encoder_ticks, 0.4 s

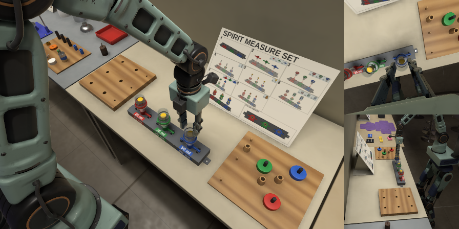R joints 9 19 -5 121 2 40 -7, 422 -93 1000, 1 -1 -100, -13 -99 1, 39. Torso joints 422. Base. Camera 72 -305 1587, 48 39 -78, 56 -83 -6
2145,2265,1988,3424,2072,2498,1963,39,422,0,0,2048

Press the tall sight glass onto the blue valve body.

2147,2269,1989,3419,2073,2506,1962,52,422,0,0,2048
